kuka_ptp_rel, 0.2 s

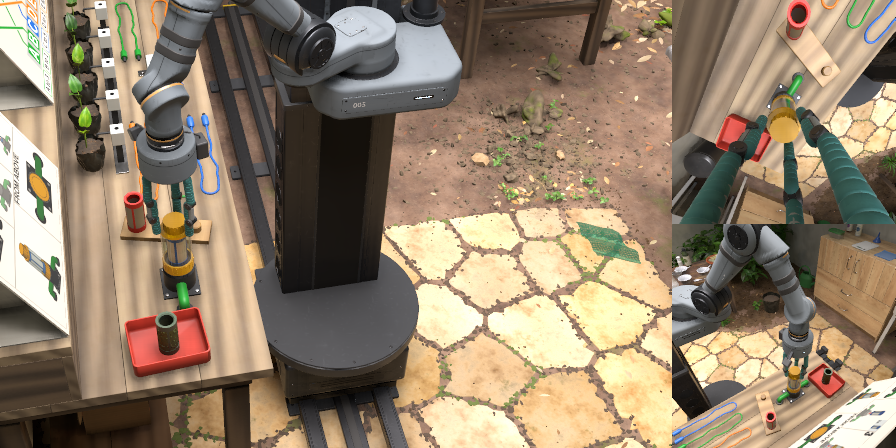R joints 62 -4 30 121 -9 34 -140, 298 -406 169, -1 1 -100, -96 28 1, 53. Torso joints 784. Base. Camera 1630 -483 1494, -68 20 -71, 23 97 5

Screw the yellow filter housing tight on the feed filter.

PTP_REL {A1 2.67, A2 -4.01, A3 0.26, A4 -0.30, A5 -0.27, A6 0.11, A7 -18.99}
